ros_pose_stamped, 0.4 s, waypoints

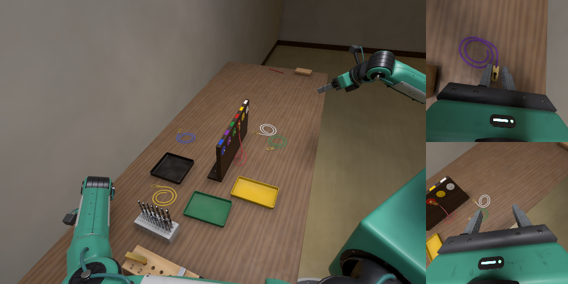R 594 -399 293, 74 1 -67, 1 -100 1, 70. L 622 628 32, -29 49 -82, 87 50 -1, 24. Base. Camera 102 436 762, 66 -37 -65, -53 -85 -4
right_pose: {position: {x: 0.5943, y: -0.3993, z: 0.2930}, orientation: {x: -0.914, y: -0.007, z: -0.405, w: 0.000}}
right_gripper: {position: 0.0699}
left_pose: {position: {x: 0.6221, y: 0.6283, z: 0.0325}, orientation: {x: -0.479, y: -0.825, z: -0.146, w: 0.260}}
left_gripper: {position: 0.0239}
base: {forward: 0.0000, left: 0.0000, turn_left: 0.000}

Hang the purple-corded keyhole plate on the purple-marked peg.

right_pose: {position: {x: 0.5943, y: -0.3997, z: 0.2928}, orientation: {x: -0.914, y: -0.007, z: -0.405, w: 0.000}}
left_pose: {position: {x: 0.6187, y: 0.6337, z: 0.0159}, orientation: {x: -0.479, y: -0.825, z: -0.147, w: 0.260}}
